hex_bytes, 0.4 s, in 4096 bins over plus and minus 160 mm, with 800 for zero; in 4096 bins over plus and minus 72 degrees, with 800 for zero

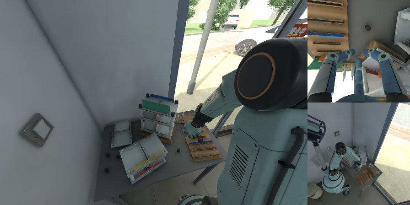R 216 598 373, -10 99 14, -94 -14 31, 19, tips 0 -18 147, 15 9 146, -15 9 146. Base. Camera 747, 0 65 76, 100 0 0

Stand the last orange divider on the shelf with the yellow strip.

4F56FF91E836754BA0DBE800800800800800800800800800800800800
